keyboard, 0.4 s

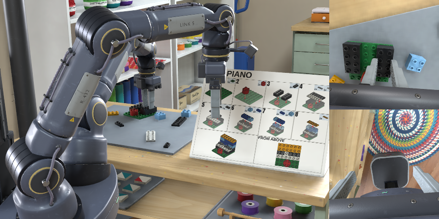R 119 385 1331, 0 100 0, -13 0 -99, 110. L -82 591 2092, 0 100 0, 71 0 -71, 24. Base. Camera 642, -1 28 96, 100 3 0

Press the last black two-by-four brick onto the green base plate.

R> s1 L> f12 s1 x24
